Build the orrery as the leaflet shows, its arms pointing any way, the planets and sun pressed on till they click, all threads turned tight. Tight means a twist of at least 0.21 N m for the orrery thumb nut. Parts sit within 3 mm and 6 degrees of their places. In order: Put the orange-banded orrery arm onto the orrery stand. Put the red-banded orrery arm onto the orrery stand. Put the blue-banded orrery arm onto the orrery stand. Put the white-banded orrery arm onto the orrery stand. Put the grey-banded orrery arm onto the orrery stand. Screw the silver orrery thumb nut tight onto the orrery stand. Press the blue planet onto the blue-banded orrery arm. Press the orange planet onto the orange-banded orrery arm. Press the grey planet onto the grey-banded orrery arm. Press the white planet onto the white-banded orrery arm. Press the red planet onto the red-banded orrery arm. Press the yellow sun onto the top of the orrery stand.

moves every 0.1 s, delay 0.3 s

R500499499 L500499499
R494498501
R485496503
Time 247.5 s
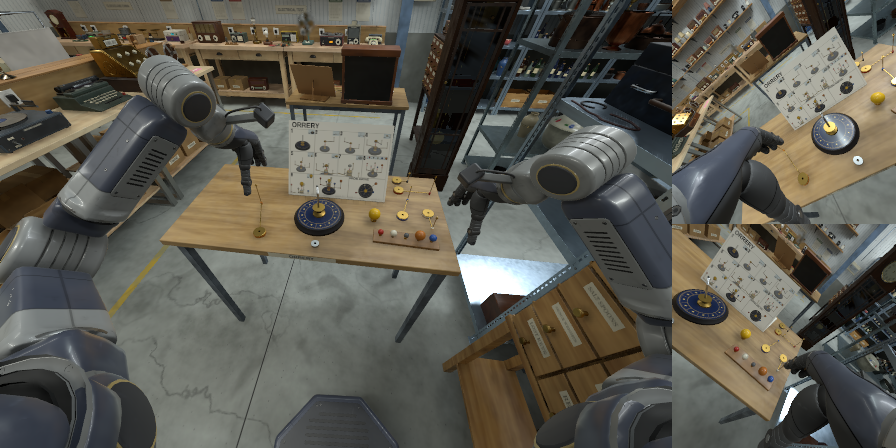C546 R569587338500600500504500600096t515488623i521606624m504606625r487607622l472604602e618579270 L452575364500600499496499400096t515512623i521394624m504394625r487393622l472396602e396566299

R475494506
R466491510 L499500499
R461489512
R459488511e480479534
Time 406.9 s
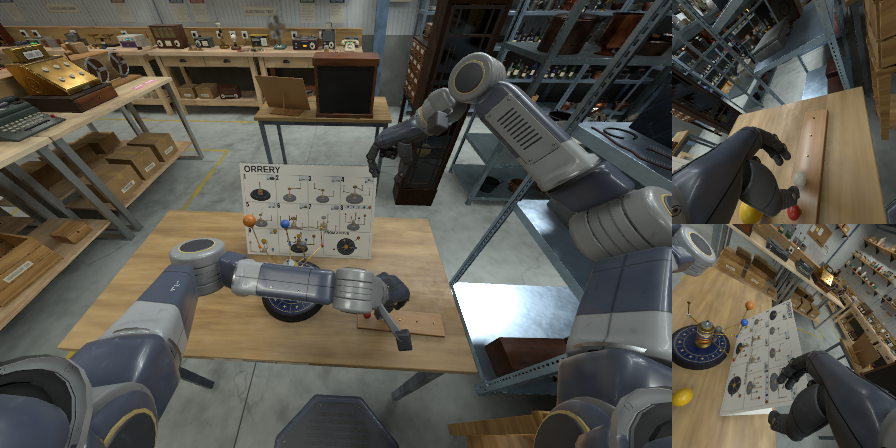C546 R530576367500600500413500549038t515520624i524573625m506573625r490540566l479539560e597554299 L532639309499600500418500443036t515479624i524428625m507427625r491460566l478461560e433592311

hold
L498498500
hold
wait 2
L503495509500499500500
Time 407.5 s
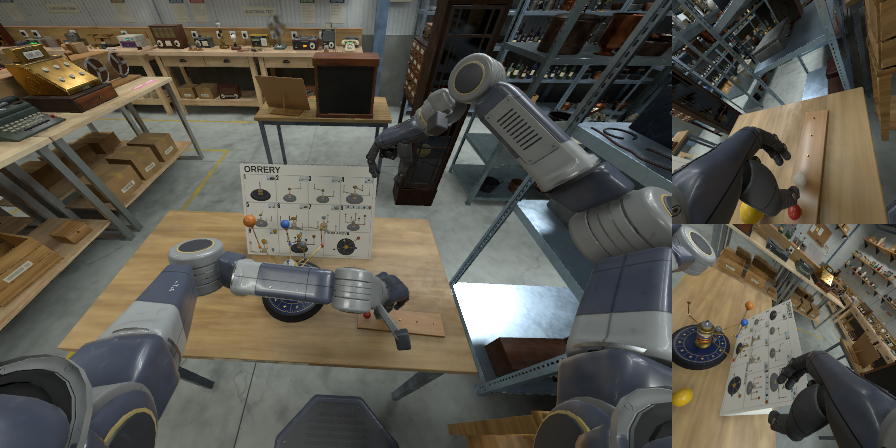C546 R530577367500600500413500549038t515520624i524573625m506573625r490540566l479539560e598554299 L532638309500600500418500443036t515479624i524428625m507427625r491460566l478461560e433592311

L508491521500498500500
L514494532500498500500
L519501537
L518508531e515495505
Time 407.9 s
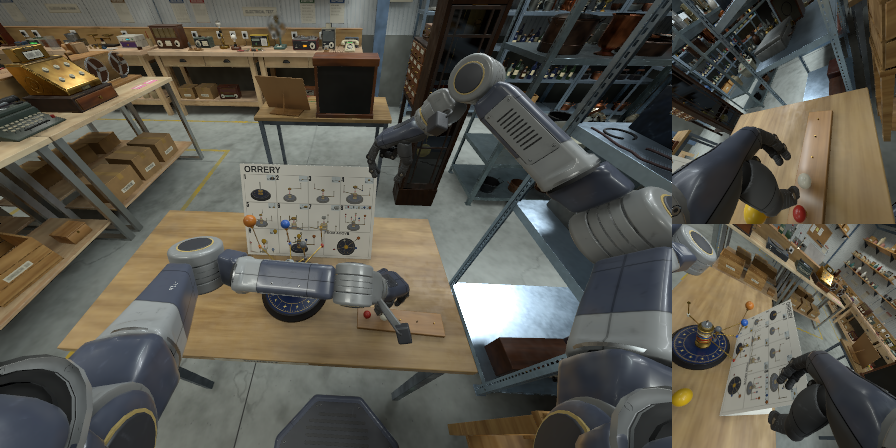C546 R530577367500600500413500549038t515520624i524573625m506573625r490540566l479539560e598554300 L533637313500600500418500442036t515479624i524428625m507427625r491460566l478461560e433591311

L513512519501502500500
L506509508
hold
hold
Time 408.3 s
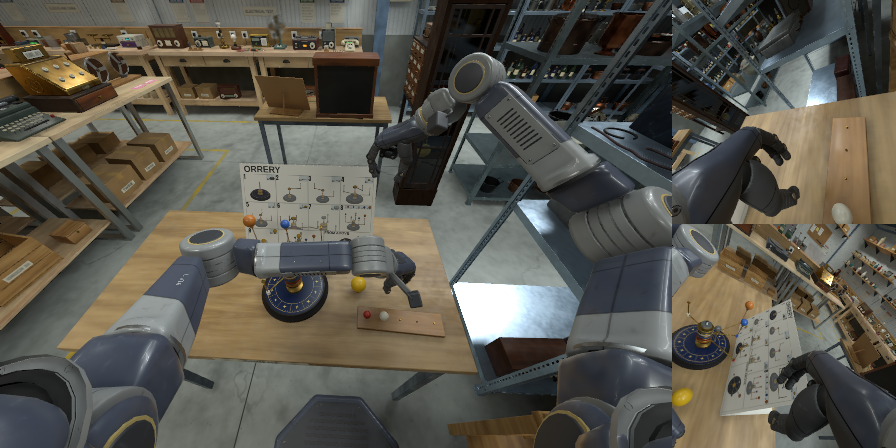C546 R530576367500600500413500549038t515520624i524573625m506573625r490540566l479539560e597554299 L540638326499600500419499442036t515479624i524428625m507427625r491460566l478461560e439588313

L499499499
L498499498
L494494490
L489489480
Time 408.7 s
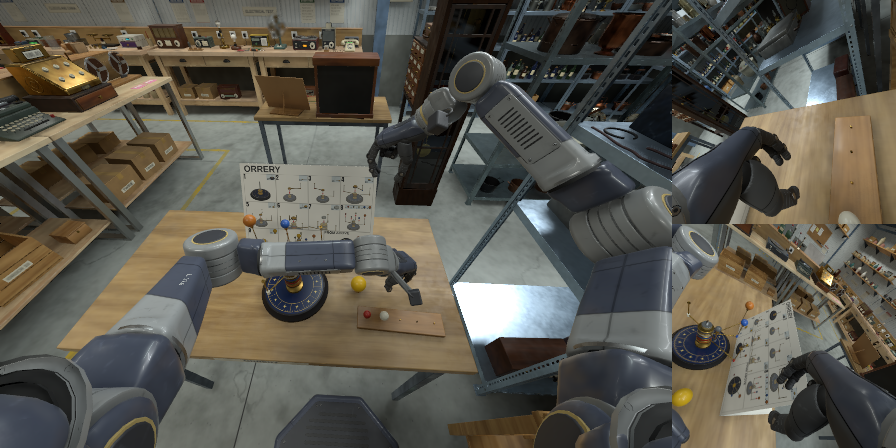C546 R530576367500600500413500549038t515520624i524573625m506573625r490540566l479539560e598554299 L541640328499600500418500443036t515479624i524428625m507427625r491460566l478461560e441588314

L483489468500500499500
L479494461e483505495
L482501466e486505495
L487506476
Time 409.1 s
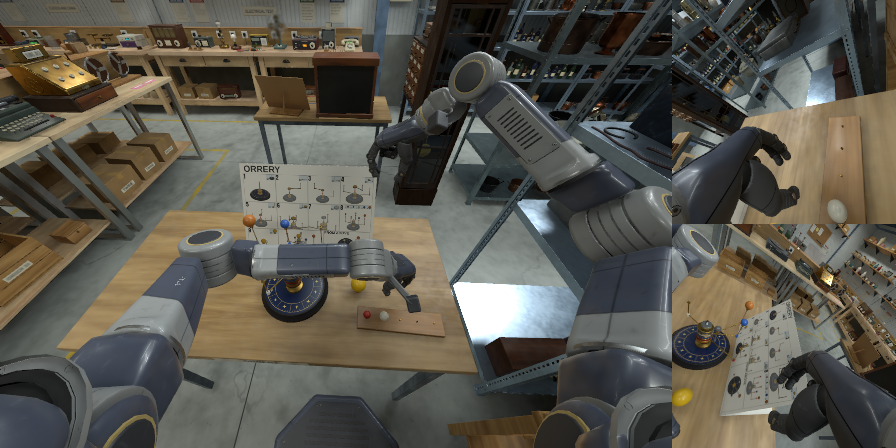C546 R530576367500600500413500549038t515520624i524573625m506573625r490540566l479539560e597554299 L538637322500600501418500443036t515479624i524428625m507427625r491460566l478461560e438589313

L494506487
L498502496
hold
hold
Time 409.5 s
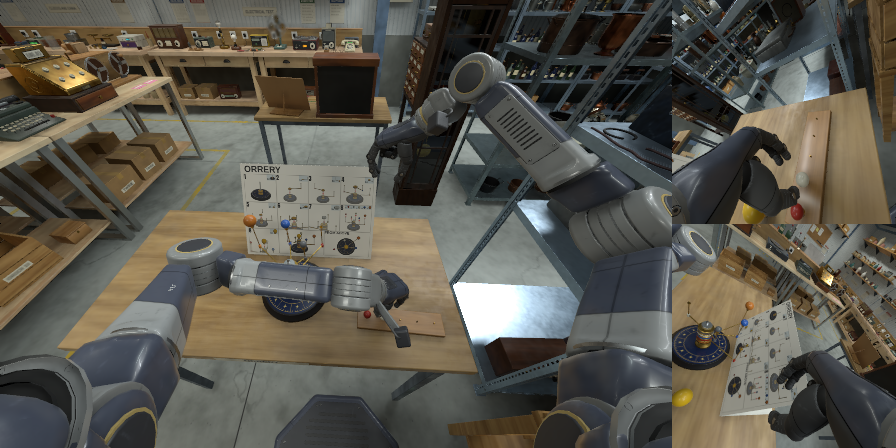C546 R530576367500600500413500549038t515520624i524573625m506573625r490540566l479539560e598554300 L531638310500600500418501443036t515479624i524428625m507427625r491460566l478461560e433592311

L506497505
L512494513
L518493521
L523493526500501500500
